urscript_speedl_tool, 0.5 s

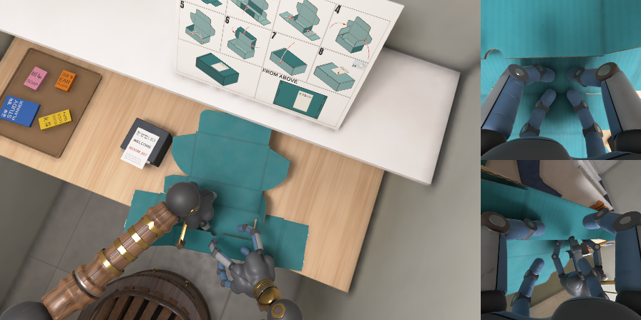R -29 1063 -19, -45 71 54, -75 -63 20, 87, tips 0 -47 175, 60 0 179, 0 60 179, -60 0 179. L -141 1114 98, -1 100 1, -85 0 -53, 36, tips 0 28 178, 27 -1 178, -1 -27 178, -29 1 179. Base. Camera 1134, 0 97 22, 100 0 0

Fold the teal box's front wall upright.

speedl(in_tool([-0.003, 0.018, -0.019, 0.00, 0.00, 0.00]), a=5) # right
rq_move(96) # right
set_thumb([0.000, -0.026, 0.001]) # right
set_index([0.000, 0.000, 0.000]) # right
set_middle([0.000, 0.000, 0.000]) # right
set_ring([0.000, 0.000, 0.000]) # right
speedl(in_tool([0.001, 0.000, 0.000, 0.00, 0.00, 0.00]), a=5) # left
rq_move(199) # left
set_thumb([0.000, 0.001, 0.002]) # left
set_index([0.006, 0.003, 0.002]) # left
set_middle([0.002, -0.001, 0.002]) # left
set_ring([0.000, 0.000, 0.000]) # left
set_base([0.000, 0.000, 0.000])
